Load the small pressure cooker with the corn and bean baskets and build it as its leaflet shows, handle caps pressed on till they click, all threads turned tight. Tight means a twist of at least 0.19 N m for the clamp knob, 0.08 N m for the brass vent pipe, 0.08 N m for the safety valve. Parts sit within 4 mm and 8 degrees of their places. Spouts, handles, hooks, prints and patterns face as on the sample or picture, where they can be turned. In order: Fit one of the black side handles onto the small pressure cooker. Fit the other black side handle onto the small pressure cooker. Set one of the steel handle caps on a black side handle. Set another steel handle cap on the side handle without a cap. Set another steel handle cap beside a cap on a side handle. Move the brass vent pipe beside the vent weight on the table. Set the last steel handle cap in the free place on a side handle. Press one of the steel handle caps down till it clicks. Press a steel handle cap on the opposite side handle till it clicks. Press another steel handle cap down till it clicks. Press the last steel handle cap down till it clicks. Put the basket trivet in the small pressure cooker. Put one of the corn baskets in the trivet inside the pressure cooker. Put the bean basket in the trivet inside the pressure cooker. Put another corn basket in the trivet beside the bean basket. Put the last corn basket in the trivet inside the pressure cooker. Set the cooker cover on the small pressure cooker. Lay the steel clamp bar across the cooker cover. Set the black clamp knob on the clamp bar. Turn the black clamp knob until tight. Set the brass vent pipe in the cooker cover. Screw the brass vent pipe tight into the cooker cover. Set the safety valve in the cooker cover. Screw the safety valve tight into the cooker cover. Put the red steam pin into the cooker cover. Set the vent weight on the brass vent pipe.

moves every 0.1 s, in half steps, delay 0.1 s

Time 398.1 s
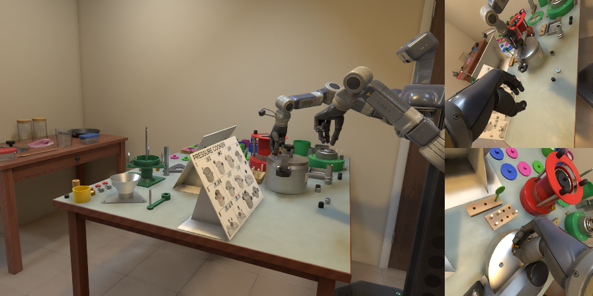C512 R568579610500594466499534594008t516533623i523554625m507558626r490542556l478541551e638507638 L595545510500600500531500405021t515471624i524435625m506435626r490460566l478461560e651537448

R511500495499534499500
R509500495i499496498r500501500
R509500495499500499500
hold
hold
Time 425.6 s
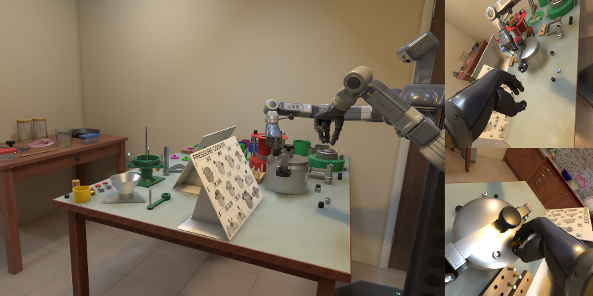C512 R568580610500600500505500400009t515536624i524560625m505559625r490540559l479540554e638533646 L595544510500600500532500405021t515471624i524435625m506435626r490460566l478461560e651537448

hold
hold
R504498499499520501500t502522491r500501498l500501498
R504498499499540501500
R504498502500546500500
R504498502500546500500t505522491r499501499e529508547
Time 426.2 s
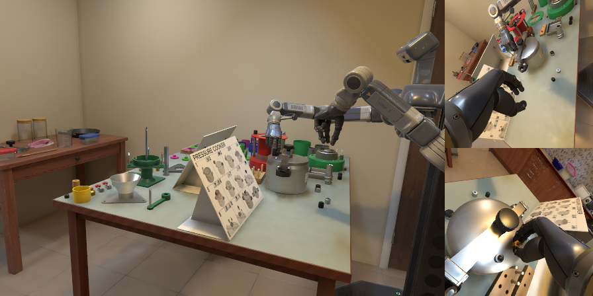C512 R568580609500600500481500402009t512536623i524560625m505560625r490542556l478542551e643536656 L595544510500600500532500405021t515471624i524435625m506435626r490460566l478461560e651537448

R503500503499546501500
R503498503497546500500t508519493i498491497m500490495r500502499
R504498502499546499500t509520493i498490497m500489495r500501500e526494533
R504498502500546500500t510521492i497488495
R504498502500546500500t511520492
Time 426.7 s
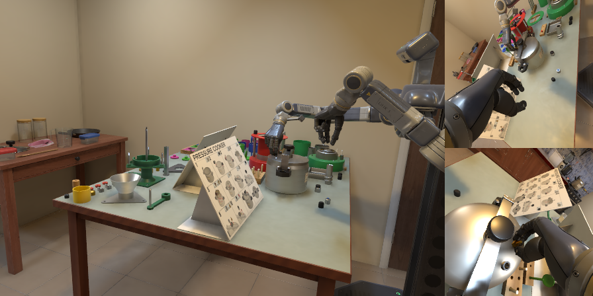C512 R568580610500600500445500416006t509538623i524560625m505558624r490543556l478542551e650536665 L595544510500600500532500405021t515471624i524435625m506435626r490460566l478461560e651537448

R504498502500542500500t512520492i497488495
R504498502500526500500
Rt514519492
hold
hold
Rt512514495i497490496m500492496
